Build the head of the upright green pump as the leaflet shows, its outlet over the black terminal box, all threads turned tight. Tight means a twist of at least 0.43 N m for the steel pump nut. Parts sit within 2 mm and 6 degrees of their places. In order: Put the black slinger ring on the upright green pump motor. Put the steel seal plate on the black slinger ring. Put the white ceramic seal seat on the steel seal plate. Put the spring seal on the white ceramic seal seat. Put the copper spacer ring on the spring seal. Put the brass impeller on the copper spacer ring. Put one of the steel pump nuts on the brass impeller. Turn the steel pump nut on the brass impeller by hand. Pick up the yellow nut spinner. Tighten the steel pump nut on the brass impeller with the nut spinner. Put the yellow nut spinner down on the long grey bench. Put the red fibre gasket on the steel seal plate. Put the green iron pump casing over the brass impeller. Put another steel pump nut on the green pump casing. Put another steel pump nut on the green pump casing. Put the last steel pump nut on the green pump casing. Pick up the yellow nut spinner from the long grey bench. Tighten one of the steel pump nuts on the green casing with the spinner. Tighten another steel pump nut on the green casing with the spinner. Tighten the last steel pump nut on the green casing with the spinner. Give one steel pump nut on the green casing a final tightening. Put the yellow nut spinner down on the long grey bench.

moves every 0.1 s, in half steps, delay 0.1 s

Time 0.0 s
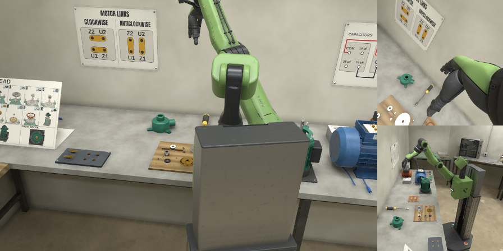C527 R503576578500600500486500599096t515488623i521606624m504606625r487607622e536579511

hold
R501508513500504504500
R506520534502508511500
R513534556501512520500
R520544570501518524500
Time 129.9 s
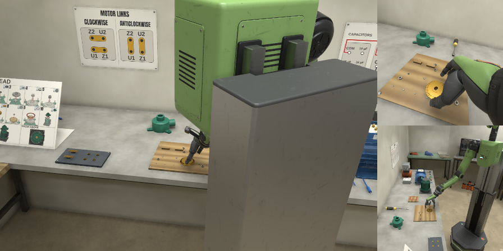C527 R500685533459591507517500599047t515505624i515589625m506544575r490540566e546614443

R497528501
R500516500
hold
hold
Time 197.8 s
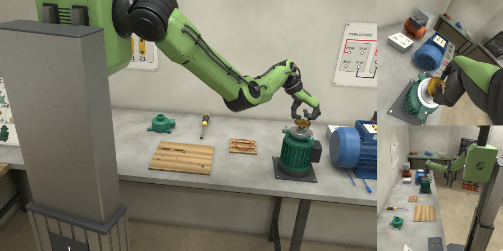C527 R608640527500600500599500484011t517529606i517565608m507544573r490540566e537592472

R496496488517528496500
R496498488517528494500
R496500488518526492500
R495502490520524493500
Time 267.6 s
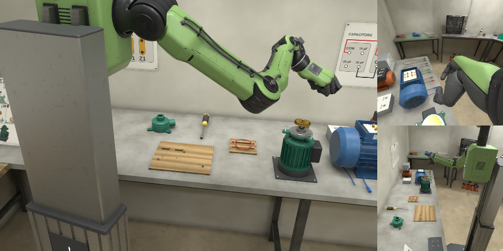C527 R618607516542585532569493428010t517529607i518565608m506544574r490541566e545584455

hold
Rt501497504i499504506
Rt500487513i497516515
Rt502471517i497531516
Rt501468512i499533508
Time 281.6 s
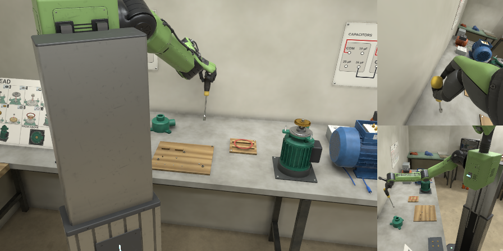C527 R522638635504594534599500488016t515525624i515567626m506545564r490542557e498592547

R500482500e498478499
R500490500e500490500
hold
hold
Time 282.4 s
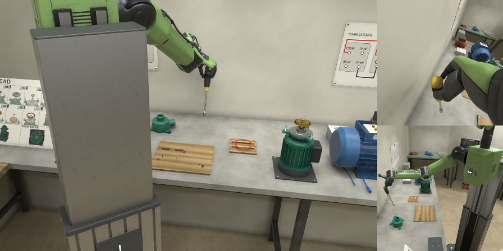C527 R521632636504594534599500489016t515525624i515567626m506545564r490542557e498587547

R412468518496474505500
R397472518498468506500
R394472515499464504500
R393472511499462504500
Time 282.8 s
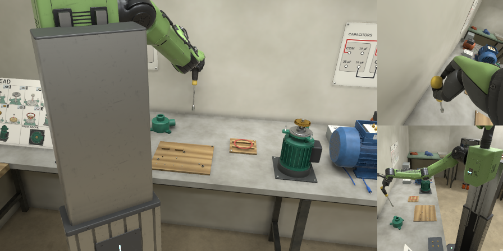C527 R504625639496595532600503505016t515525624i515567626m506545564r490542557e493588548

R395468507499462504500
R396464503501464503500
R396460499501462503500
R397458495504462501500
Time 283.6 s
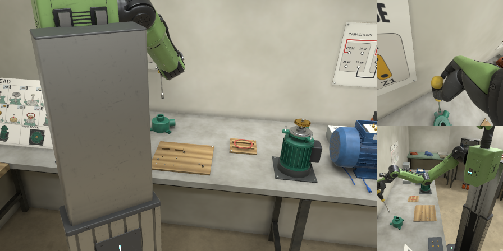C527 R461610638478594527583504556016t515525624i515567626m506545564r490542557e480595549

R412446473507464498500
R415444470510464497500
R419444467511466498500
R428446464511468498500
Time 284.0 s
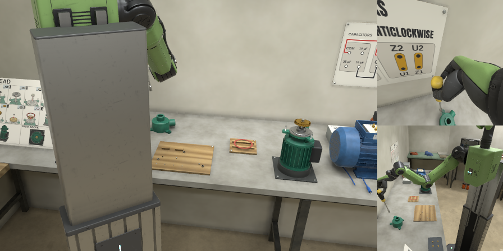C527 R441597631472592526563497578016t515525624i515567626m506545564r490542557e471598548

R440452466510472497500
R463470479505482498500
hold
hold
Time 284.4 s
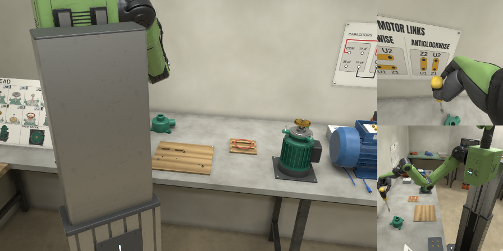C527 R431589626469591527550492586016t515525624i515567626m506545564r490542557e467599548

hold
hold
hold
hold
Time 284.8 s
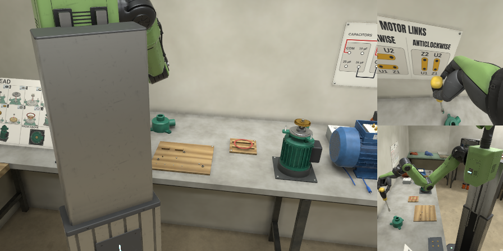C527 R431590626469591526549492587016t515525624i515567626m506545564r490542557e466599548

R498498499
hold
hold
hold
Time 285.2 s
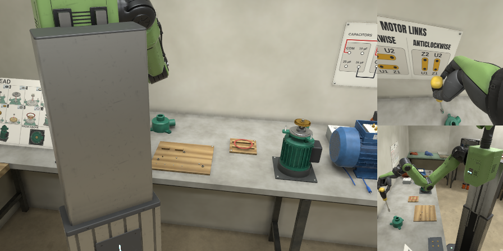C527 R431589626469591526549492587016t515525624i515567626m506545564r490542557e466599548

B500500498
B500500492
B500500482
R501500498 B500500471
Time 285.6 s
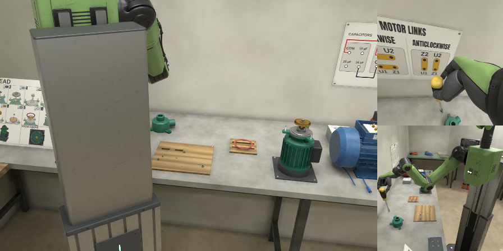C527 R432589626469591526550492586016t515525624i515567626m506545564r490542557e467599548

R503500497 B500500462
B500500453
R503498499 B500500445
B500500438
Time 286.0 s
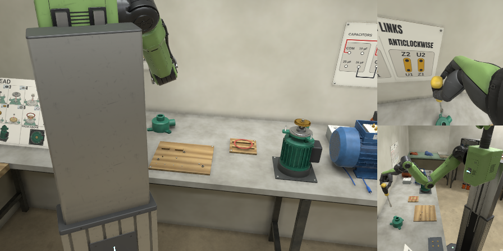C527 R450590624472591530559492581016t515525624i515567626m506545564r490542557e476599543

Rt499508499i501491498 B500500433
B500500427
R503498499 B500500422
B500500418
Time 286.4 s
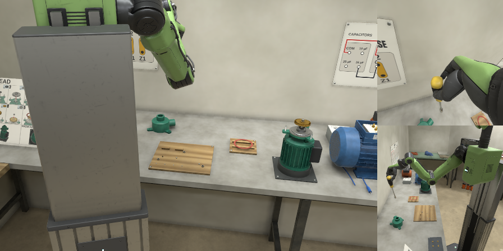C527 R482590618478591534573492568017t514524625i515567625m506545564r490542557e492599533

B500500417
Rt501509498 B500500416
R499498497500500500500 B500500416
B500500416
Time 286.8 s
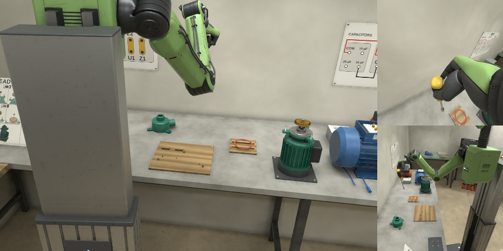C527 R520590600487591539587492548017t514524625i515567625m506545564r490542557e509599516

B500500419
B500500422
B500500428
B500500434
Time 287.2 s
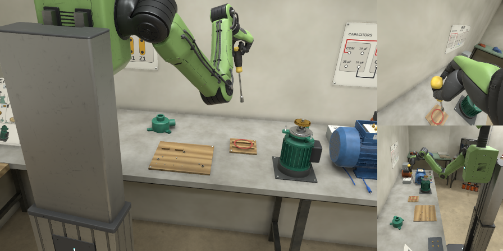C527 R552589575497591540596492526016t514525625i515567625m506545564r490542557e522599495

B500500440
R499500502 B500500447
B500500456
B500500465
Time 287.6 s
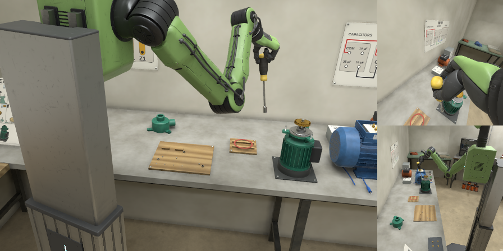C527 R573590549505591540599492507016t514525625i515567625m506545564r490542557e528599475

R497498501 B500500474
B500500484
R497498503 B500500493
hold
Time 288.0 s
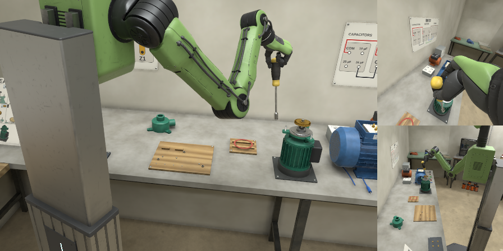C527 R578590540507591540600492501016t514525625i515567625m506545564r490542557e529599470

hold
Rt502508498
hold
hold
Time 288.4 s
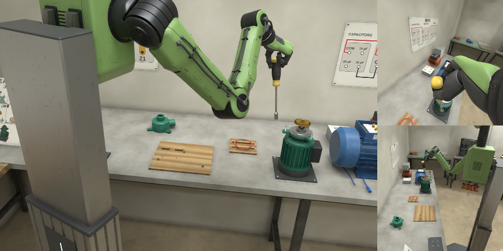C527 R578590540507591540600492501016t515524625i515567625m506545564r490542557e529599470

R522486498490498498500
R549470495480496497500
R573454487471494497500
R583446478466492500500
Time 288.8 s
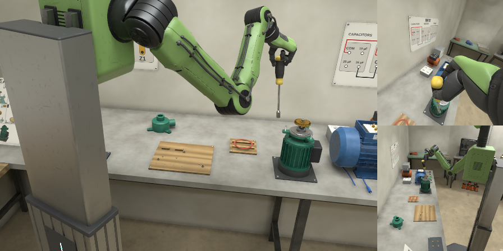C527 R583587539507594534600491503016t516524624i515567625m506545564r490542557e532595473

R585434468465490502500
R580434460466488504500
R567452455472490506500
R551480455477494509500t499509499
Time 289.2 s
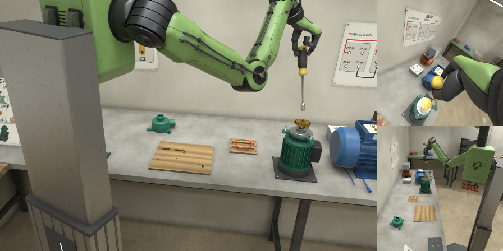C527 R600575533504599511599495512016t516524624i515567625m506545564r490542557e542578480

R530516471487500506500
R511538487
R499536497498502499500
hold
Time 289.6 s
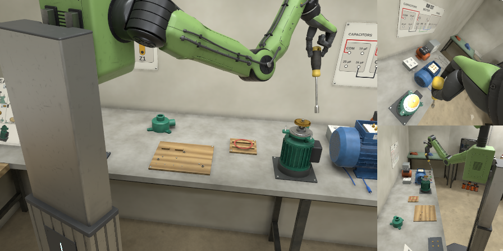C527 R608577526500600500599500514016t515524625i515567625m506545564r490542557e545574478

hold
hold
hold
hold
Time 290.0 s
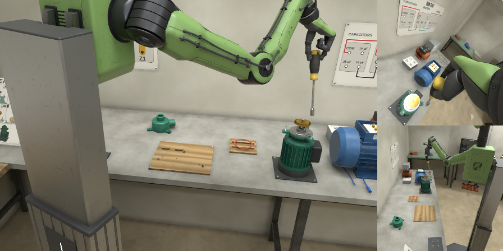C527 R607578526500600500599500513016t515524625i515567625m506545564r490542557e545574478

R501500498
hold
R501498498
hold
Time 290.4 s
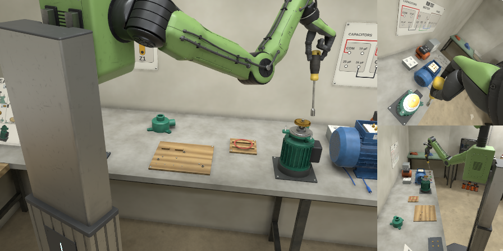C527 R607578526500600500599500513016t515524625i515567625m506545564r490542557e545574478

hold
hold
R504496501506510500500t501519495i503482495m500500501r500500501
R506492502515520501500t503532488i506469487
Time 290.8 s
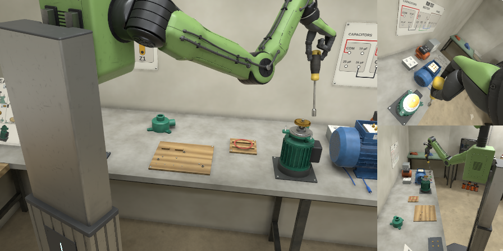C527 R608578526500600500599500513016t515524625i515567625m506545564r490542557e545574478

R508492497517526500500t504541481i507461480
R507492488518530498500i508461480m500500499r500501499
R505494482518530498500t504541481i508459479
R501494481518530498500
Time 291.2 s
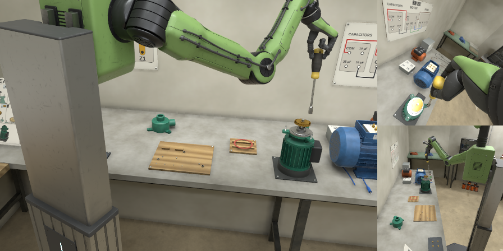C527 R609577526501599511600500496014t515527624i515567625m506545564r490543558e546574477

R495496481518530498500r500500499
R490498486519528496500
R487504499515518495500
R488514515511508498500
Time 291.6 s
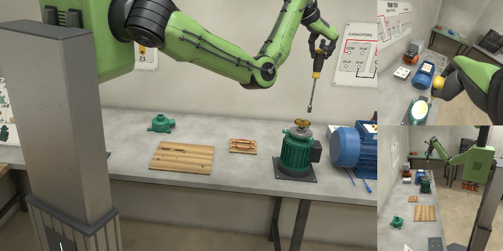C527 R609576523506597524597500475014t514527624i515567625m506545563r490543556e546577473

R490524520
R496530516503498499500
R499528508
R499522502
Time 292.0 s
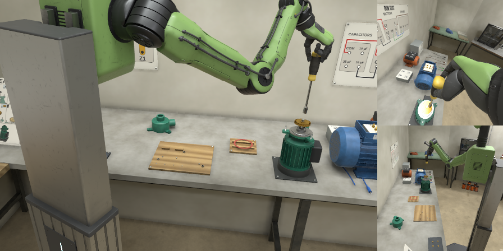C527 R607580526508595529596500472014t514527624i515567625m506545563r490543556e544580472

R498512499
hold
Rt506540482m500501499
hold
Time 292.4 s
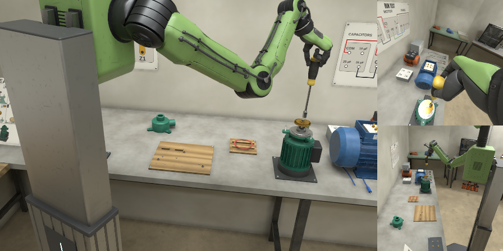C527 R607584526509595529596500472014t514527624i515567625m506545563r490543556e543582471

hold
R500500500502502501500
R500502500
R497504501503502499500
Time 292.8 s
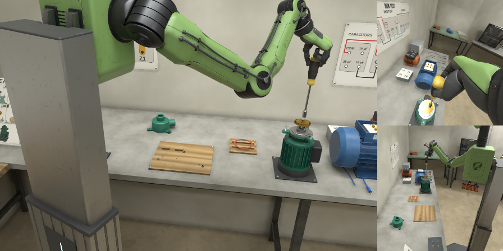C527 R607584526509595529596500472014t515527624i515567625m506546563r490543556e543582471

R497506501503504497500
R497506501505504498500
R498504499504504500500
R498504499
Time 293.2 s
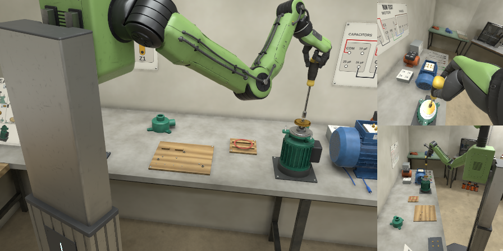C527 R607585527510594532595500470014t515527624i515567625m506546563r490543556e543583470

R497502501503502499500
hold
hold
R500498500
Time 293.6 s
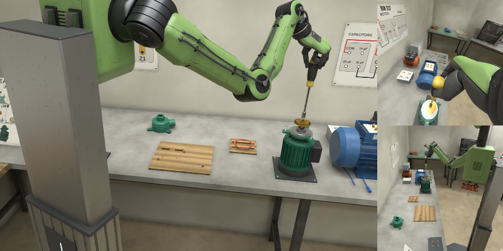C527 R607586527511594533595500468014t515527624i515567625m506546563r490543556e542584470

hold
hold
R501502498
R500504496
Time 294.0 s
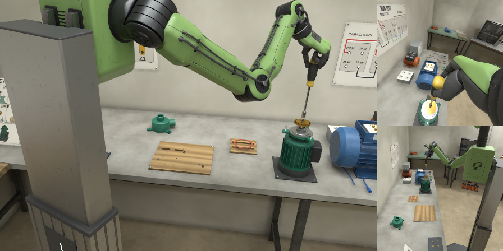C527 R607586527511594533595500468014t515527624i515567625m506546563r490543556e542584470

R499506497500502500500
R498504499
R500506500
hold
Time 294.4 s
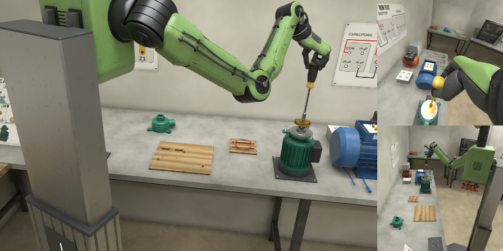C527 R607587526511594533595500467014t515527624i515567625m506546563r490543556e542585469

R500502500
Rt507540481
R498500499
hold
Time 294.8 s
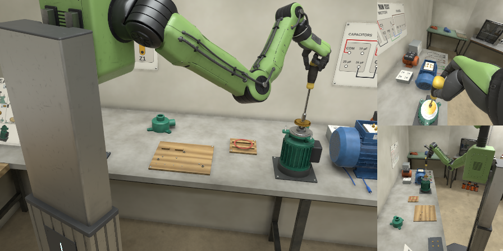C527 R607587526511594533595500467014t515527624i515567625m506546563r490543556e542585469

hold
hold
R499500502
R499502502
hold
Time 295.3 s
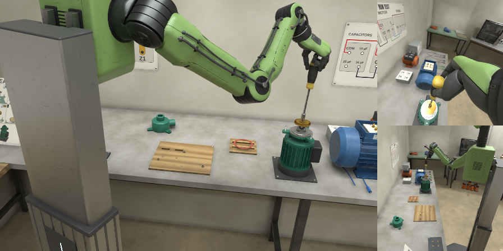C527 R607588526512594533595500467014t517527624i515567625m506546563r490543556e542585469

Rt503540482
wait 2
Rt502533486i506465484
Rt501526491i504472489
Rt500521493i503477492
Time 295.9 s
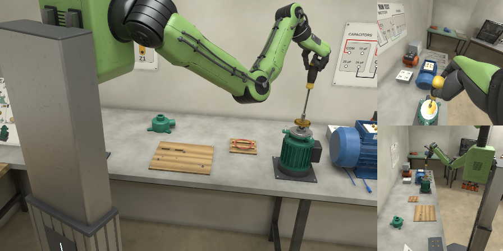C527 R607588526512594533595500467015t517526624i515567625m506546562r490543556e542585469

Rt500518495i503480494
Rt500516496i503483495
Rt500515497i503485496
Rt499513497i502487497
R500502500497498501500t499512497
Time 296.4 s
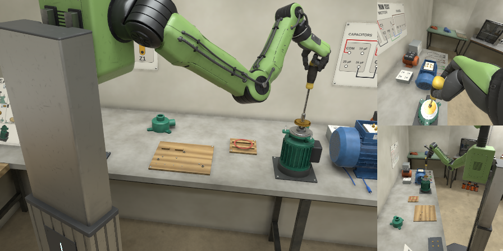C527 R607588526512594533595500467016t516525625i515566625m506546562r490543556e542585469

R499502502495496502500i501488497
R501502503492492503500
R503500503490490503500t500511497i502489497
R503500503489488502500t500511498
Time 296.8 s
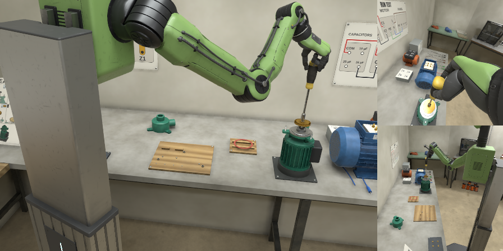C527 R607588526509595531595500470016t516525625i515567625m506546562r490543556e542584470

R501502503489488502500
R501500503489488502500
R501500503490488503500i501490498
R501500503490490503500
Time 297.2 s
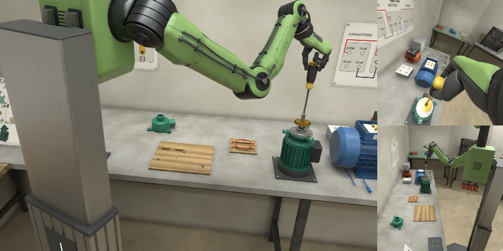C527 R607587526505597524598500478017t516524625i515566625m506546562r490543556e543583472

R502502501493492502500
hold
R500502500
hold
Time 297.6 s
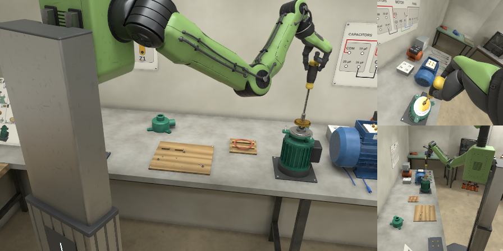C527 R607587527503598519599500484016t516525625i515567626m506546562r490543556e543582473

hold
R502502501497496501500
R502502501493492502500
R501502503491488501500
R501502503489486500500t499510497
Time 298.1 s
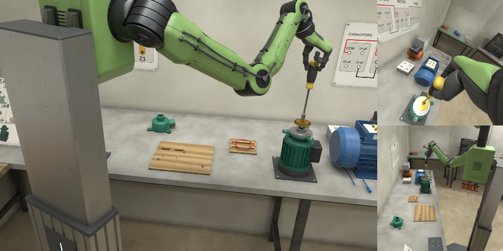C527 R607587527502598517599500487016t516525625i515567626m506546562r490543556e543581473

R501502503489484502500
R501502503487482501500
R500500504487482499500
R500500504487482499500
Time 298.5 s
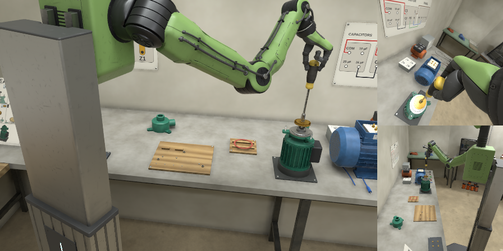C527 R607587527500600509600500498017t515525624i515567626m506546562r490543556e543580475

R500500504487482499500
R499502502489482500500
R499502502490482498500
R499500502488482498500
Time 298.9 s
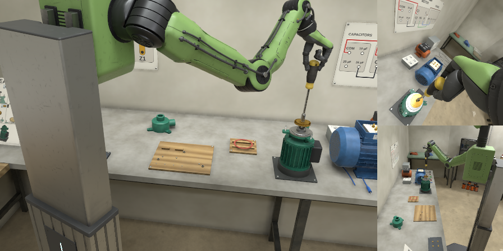C527 R608587527500600501599500511017t515525624i515567626m506546562r490543556e543579476

R499500502488482498500
R500502504490482498500
R500502504490482498500
R499500502488482498500
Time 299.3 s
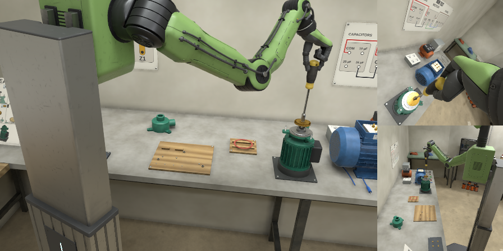C527 R608587527502600493597500524017t515525624i515567626m506546562r490543556e543579477

R499500502489482496500
R499500502491482496500
R499502502491484496500
R497502501493488497500
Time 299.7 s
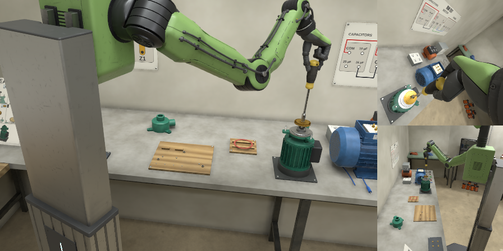C527 R608587528506599486593500536017t515525624i515567626m506546562r490543556e543579477

hold
R500500500498498499500
hold
hold
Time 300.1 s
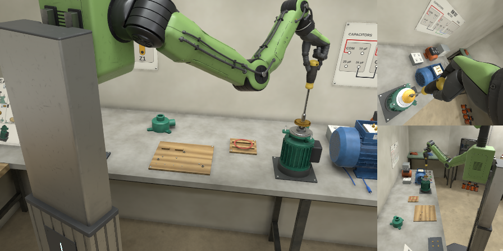C527 R607587528508598483591500541017t515525624i515567626m506546562r490543556e543579477

Rt500514497i502485496m500499501
Rt501527492i504473490m500499502r500499502
Rt504540484i508461481r500499501
Rt504542482i508460479
Rm500501499r500501499
Ri508459478
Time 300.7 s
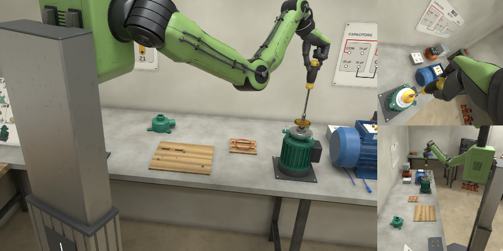C527 R608587528508598483591500542014t515526624i515566626m506544564r490542557e543579477

hold
R500498500
R500494500
R503490499
